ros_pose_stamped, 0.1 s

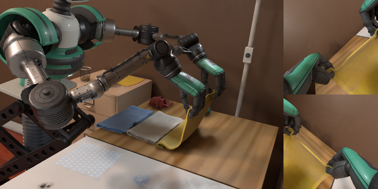R 609 -121 332, 8 15 -99, 100 -2 8, 0, tips 15 35 126, 19 52 126, 4 48 126, -13 47 122, -28 49 109. L 659 76 329, 15 -6 -99, -91 39 -17, 0, tips 15 -42 123, 20 -58 125, 4 -54 123, -13 -53 122, -28 -55 109. Base. Camera 676 -990 670, -24 91 -33, 96 28 7
right_pose: {position: {x: 0.6092, y: -0.1210, z: 0.3315}, orientation: {x: -0.711, y: -0.698, z: -0.082, w: 0.027}}
right_gripper: {position: 0.0000}
right_thumb: {thumb_x: 0.0149, thumb_y: 0.0351, thumb_z: 0.1256}
right_index: {index_x: 0.0195, index_y: 0.0519, index_z: 0.1260}
right_middle: {middle_x: 0.0041, middle_y: 0.0483, middle_z: 0.1262}
right_ring: {ring_x: -0.0127, ring_y: 0.0473, ring_z: 0.1215}
right_little: {little_x: -0.0279, little_y: 0.0488, little_z: 0.1093}
left_pose: {position: {x: 0.6587, y: 0.0760, z: 0.3290}, orientation: {x: -0.550, y: 0.831, z: -0.068, w: 0.048}}
left_gripper: {position: 0.0000}
left_thumb: {thumb_x: 0.0150, thumb_y: -0.0421, thumb_z: 0.1226}
left_index: {index_x: 0.0203, index_y: -0.0578, index_z: 0.1248}
left_middle: {middle_x: 0.0041, middle_y: -0.0545, middle_z: 0.1232}
left_ring: {ring_x: -0.0126, ring_y: -0.0525, ring_z: 0.1218}
left_little: {little_x: -0.0280, little_y: -0.0548, little_z: 0.1093}
base: {forward: 0.0000, left: 0.0000, turn_left: 0.000}

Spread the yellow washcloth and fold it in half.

right_pose: {position: {x: 0.6286, y: -0.1262, z: 0.3130}, orientation: {x: -0.709, y: -0.701, z: -0.076, w: 0.027}}
right_thumb: {thumb_x: 0.0173, thumb_y: 0.0613, thumb_z: 0.1155}
right_index: {index_x: 0.0196, index_y: 0.0374, index_z: 0.1202}
right_middle: {middle_x: 0.0051, middle_y: 0.0407, middle_z: 0.1220}
right_ring: {ring_x: -0.0127, ring_y: 0.0472, ring_z: 0.1215}
right_little: {little_x: -0.0278, little_y: 0.0496, little_z: 0.1092}
left_pose: {position: {x: 0.6774, y: 0.0709, z: 0.3106}, orientation: {x: -0.555, y: 0.827, z: -0.069, w: 0.053}}
left_thumb: {thumb_x: 0.0172, thumb_y: -0.0577, thumb_z: 0.1159}
left_index: {index_x: 0.0199, index_y: -0.0469, index_z: 0.1209}
left_middle: {middle_x: 0.0043, middle_y: -0.0524, middle_z: 0.1224}
left_ring: {ring_x: -0.0126, ring_y: -0.0532, ring_z: 0.1218}
left_little: {little_x: -0.0279, little_y: -0.0548, little_z: 0.1093}
base: {forward: 0.0001, left: 0.0000, turn_left: 0.000}
